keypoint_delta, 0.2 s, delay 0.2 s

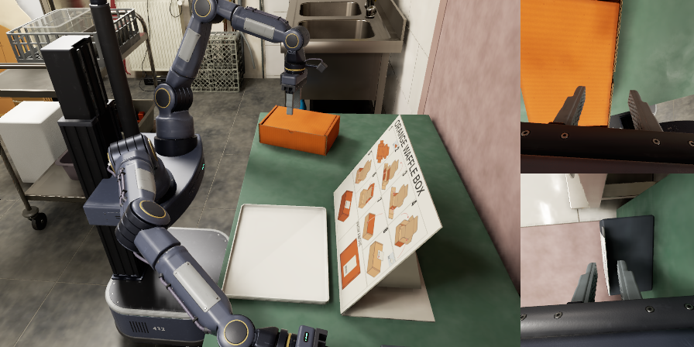R 148 669 363, 97 10 -24, -10 99 1, 26. L 87 593 1224, -4 99 -9, -42 -10 -90, 56. Base. Camera 744, -2 57 82, 100 4 0

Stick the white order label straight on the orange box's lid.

R500500501497525500502474499 L499500501508501514494498485 B500500500
